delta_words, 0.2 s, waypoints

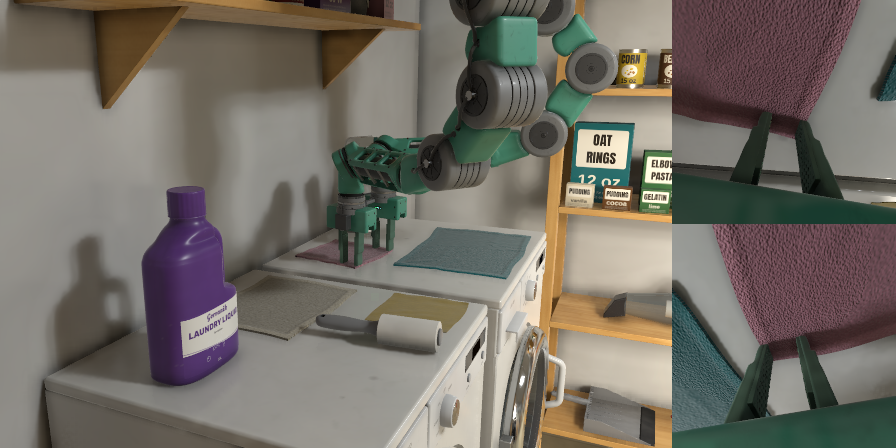R 116 466 1591, 0 100 0, -81 0 58, 30. L 32 466 1472, -1 100 0, 82 1 -57, 30. Base. Camera 471, 0 24 97, 100 1 0

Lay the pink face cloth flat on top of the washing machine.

R down 4 L down 4
